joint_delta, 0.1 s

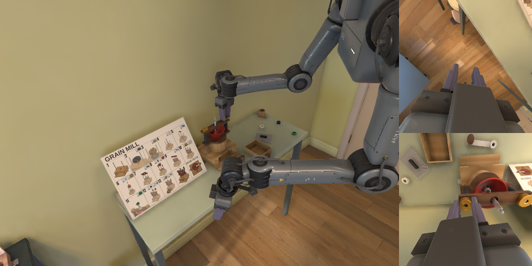R joints 19 1 -12 73 72 -96 148, 499 -263 214, 0 0 -100, 48 88 0, 29. L joints -8 -1 3 97 3 -74 -3, 435 270 167, 26 2 -97, 6 -100 0, 34. Torso joints 704. Base. Camera 300 790 908, 25 -77 -59, -96 -25 -9

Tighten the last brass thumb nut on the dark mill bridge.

R482505506526422497393510 B500500500
